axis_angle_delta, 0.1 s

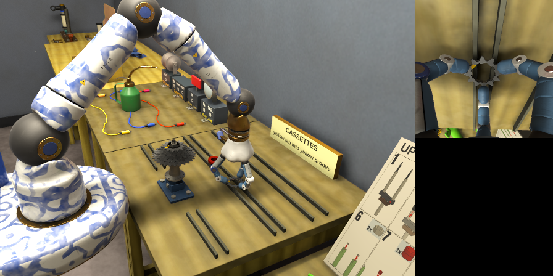R 540 -14 21, 0 0 -100, 89 -45 0, 44, tips 0 -31 135, 25 15 134, -26 15 134. Base. Camera 75 -716 603, 41 78 -46, 89 -46 2

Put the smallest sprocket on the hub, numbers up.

position: 0.0 0.0 1.4; gripper: 2.9; thumb: 0.0 0.5 -0.4; index: -0.6 -0.3 -0.5; middle: 0.7 -0.4 -0.5
base: 0.0 0.0 0.0
